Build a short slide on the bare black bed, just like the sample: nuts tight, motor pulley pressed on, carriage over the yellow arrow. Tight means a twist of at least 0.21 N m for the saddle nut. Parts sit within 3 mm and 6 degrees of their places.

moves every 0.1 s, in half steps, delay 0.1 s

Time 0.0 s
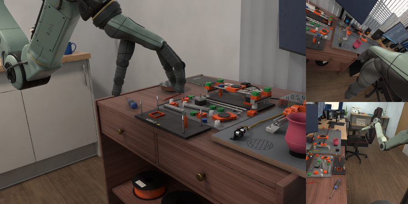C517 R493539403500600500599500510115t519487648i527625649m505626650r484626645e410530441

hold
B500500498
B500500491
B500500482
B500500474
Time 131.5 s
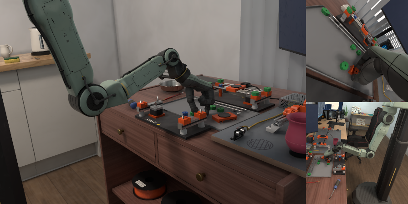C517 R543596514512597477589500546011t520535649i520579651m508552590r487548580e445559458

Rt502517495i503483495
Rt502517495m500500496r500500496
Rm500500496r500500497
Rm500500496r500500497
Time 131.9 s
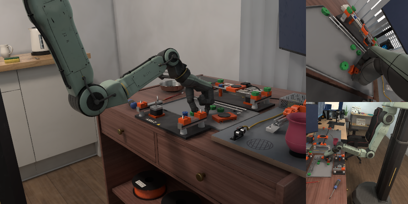C517 R543596514512597477589500546009t519537649i521578650m508551585r487548576e445559458

Rm500500496r500501497
R499494502500496500500
R492472504500484500500m500500496r500501497
R479456510500472500500
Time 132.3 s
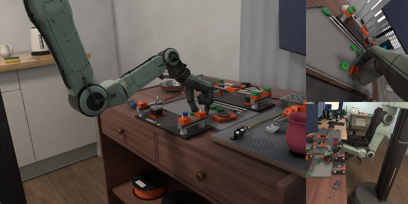C517 R543596514512597477588500547009t519537649i521578650m508552581r486549572e445559458

R458460520500458500500m500501497r500501497
R442468528500446500500
R439474533501440503500
R440478532501438503500m500502499r500502499
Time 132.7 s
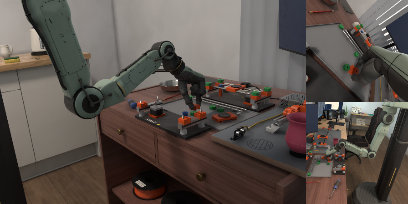C517 R535587518519596482570499571009t519537649i521578650m508553577r486550569e441560455

R441480530502438501500
R441478530502438501500
R441478530501436503500
R442478528501436503500
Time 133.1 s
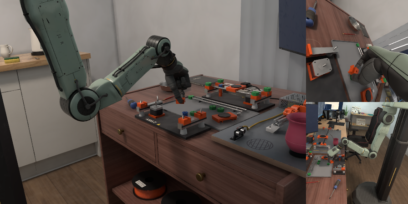C517 R522582526526596493530499595010t519537649i521578650m508554576r486552568e439560453

R444478530501438503500
R443478531501438503500
R443478531501436503500
R447482529501440503500
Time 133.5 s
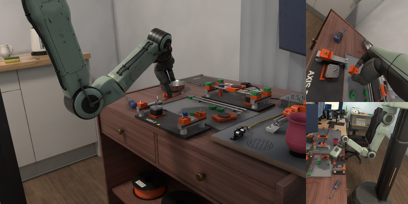C517 R509577533526596505483499599010t519537649i521578650m508555576r486552568e443559455

R457492524501450503500
R468500519501462503500
R482502509501480503500
hold
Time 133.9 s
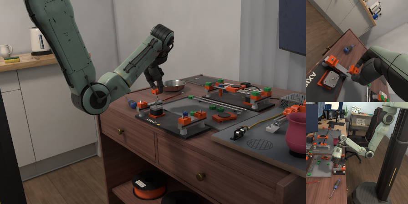C517 R499575539522596515447499585010t519537649i521578650m508555576r486552568e447558459

Rt503516495
hold
R502502501
R503506499499500502500
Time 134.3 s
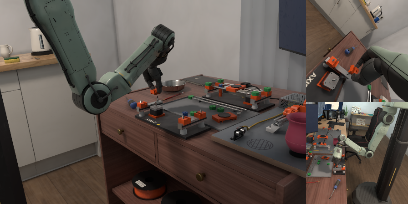C517 R499575539521597515445498584010t520537648i521579650m508555576r486552568e447558460

R504508498
R502510497501500503500
R501510498
R500510500
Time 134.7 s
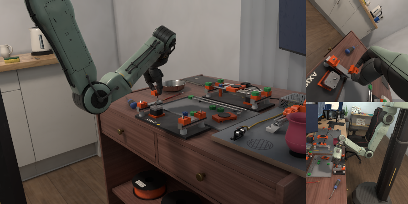C517 R499577539520597515445498584010t521537648i521579650m508555576r486552568e448558460

R500510500
R500510500
R500510500
R500510500
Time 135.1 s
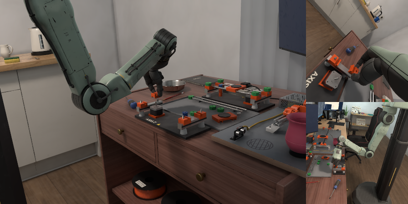C517 R499579539519597515445498584010t521537648i521579650m508555576r486552568e447558459

R500510500
R500510500
R500510500
R500510500
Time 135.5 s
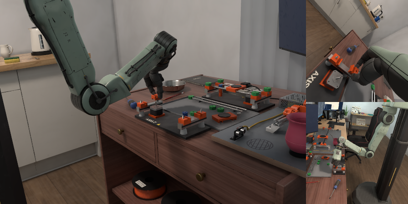C517 R499581539519597515445498584010t521537648i521579650m508555576r486552568e446558459

R500510500
R500510500
R500510500
R500510500
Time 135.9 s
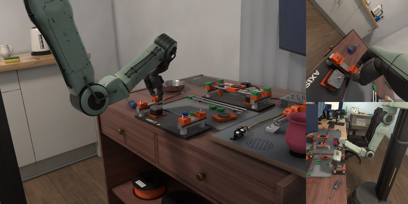C517 R499584539519597515445498584010t521537648i521579650m508555576r486552568e446558458

R500508500
R500500500
hold
hold
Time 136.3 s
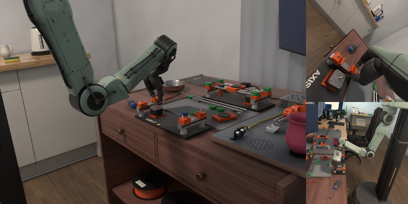C517 R499584539519597515445498584010t520538648i521579650m508555576r486552568e446558458

hold
hold
hold
hold
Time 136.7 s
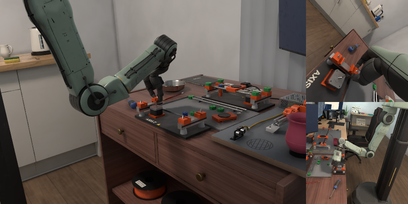C517 R499584539519597515445498584010t521538648i521579650m508555576r486552568e446558458

hold
R500500500
R500500500500498500500
R500502500500496500500
hold
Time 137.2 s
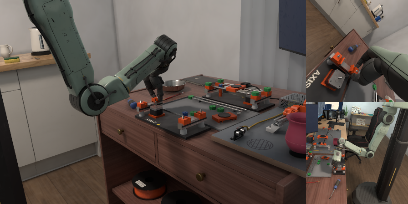C517 R499584539519597515445498583010t521538648i521579650m508555576r486552568e446558458

R499502502500502500500
R499500502500504500500
R500500500500506500500
hold
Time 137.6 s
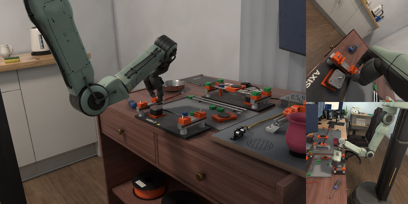C517 R499584539519597515445498584010t520537648i521579650m508555576r486552568e446558458

R500500500500500500500
R501500498500496500500
R501500498500494500500
R500500500
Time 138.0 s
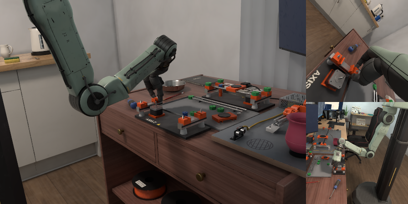C517 R499585539519597515446498584010t520537648i521579650m508555576r486552568e445558458

R499500502500502500500
hold
R500502500
R500504500
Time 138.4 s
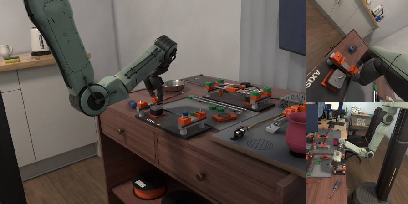C517 R499585539519597515445498584010t520537648i521579650m508555576r486552568e446558458

R500504500
R500504500
hold
hold
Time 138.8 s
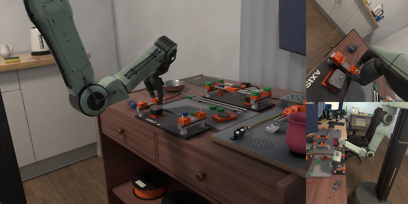C517 R499585539519597515445498584010t520537648i521579650m508555576r486552568e445558458

Rt501511498i501488497
Rt500503499i500496499
Rt500499500i500501500
hold
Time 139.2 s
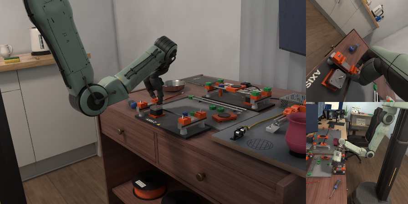C517 R499585539519597515445498584011t520536649i521579650m508555576r486552568e445558458

Ri500501500
R500500500t500499500i500501500
Rt501497500i500503500
Rt501496500i500504500
Rt500497500i500502500m500500501r500499501
Rt499497500m500499506r500498505
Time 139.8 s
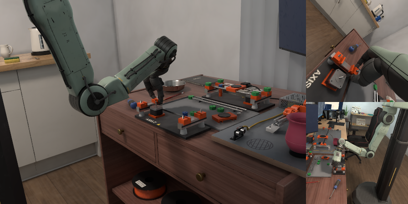C517 R499585539519597515445498584017t521533649i521583650m508555576r486552568e445558458

Ri499499500m500498509r500497508
Rm500498509r500497508
Rm499500507r500499506
Rm499500503r500500504
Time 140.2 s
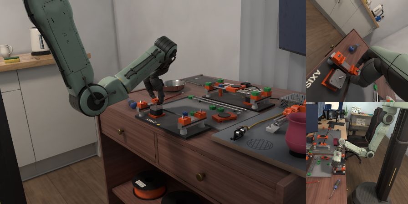C517 R499585539519597515445498584018t520530649i520583650m508552584r487549575e445558458

Rm500500503r500500503
R500494500m500500502
R500476500
R504458501500504500500t499501500i500497500
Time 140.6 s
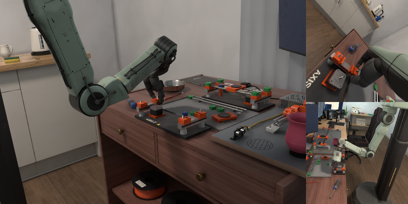C517 R499585539519597515445498584018t520530649i520583650m508552589r487548579e445558458

R523454501501516503500t500504500i501494500
R544462499503530507500
R563486499504544508500t500504500i501494500
R575508500504554508500t500504500i500494500
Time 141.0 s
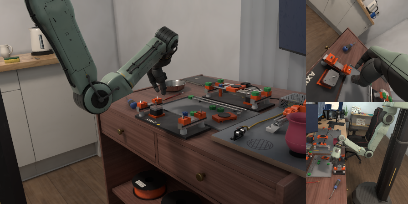C517 R504576539519597514456496590013t520533649i521579650m508552589r487548580e449557460

R577518501504556508500i500495500
R579518501504556508500t500503500i501494500
R579518501504556508500t500504500i501494500
R579518501504558508500i501494500
